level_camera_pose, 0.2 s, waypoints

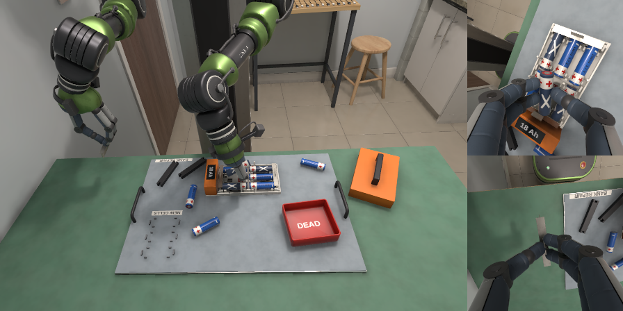R -348 423 518, 9 100 0, 100 -9 -2, 0, tips 0 -8 145, 12 6 146, -12 7 146. L -17 504 482, 16 91 37, 32 31 -90, 12, tips 0 15 144, 12 -14 146, -12 -13 146. Base. Camera 574, -4 70 72, 100 6 0
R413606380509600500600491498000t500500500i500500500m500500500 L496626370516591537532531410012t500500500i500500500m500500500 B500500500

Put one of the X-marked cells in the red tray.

R413606379508600500600492498000t500506498i500495498m500495498 L509625357500598522574515434000t500490496i500509497m500508497 B499499500
